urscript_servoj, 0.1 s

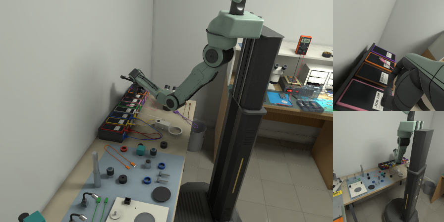R joints 45 27 78 -34 -84 70, 466 -540 872, 12 -10 -99, -43 -90 4, 5, tips 22 39 129, 24 74 131, 8 53 90, -13 48 80. Torso joints 665. Base. Camera 456 1127 1745, -11 -85 -52, -99 9 6
servoj([0.7893, 0.4779, 1.3625, -0.5957, -1.4592, 1.2295])
rq_move(243)
set_thumb([0.022, 0.039, 0.129])
set_index([0.024, 0.074, 0.131])
set_middle([0.008, 0.053, 0.090])
set_ring([-0.013, 0.048, 0.080])
set_torso([0.665])
set_base([0.000, 0.000, 0.0000])

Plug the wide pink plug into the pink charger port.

servoj([0.8253, 0.5081, 1.3032, -0.6051, -1.4254, 1.3810])
rq_move(242)
set_thumb([0.022, 0.038, 0.129])
set_ring([-0.013, 0.048, 0.079])
